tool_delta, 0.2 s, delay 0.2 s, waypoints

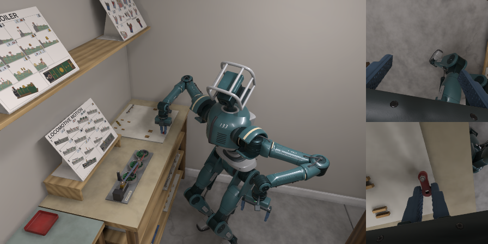R -113 1060 1522, 0 100 0, 96 0 -28, 15. L 382 1074 849, 0 100 0, -85 0 53, 110. Base. Camera 1107, 1 54 84, 100 -2 0

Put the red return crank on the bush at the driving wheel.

R433492428500500456491 L500500499 B500500500
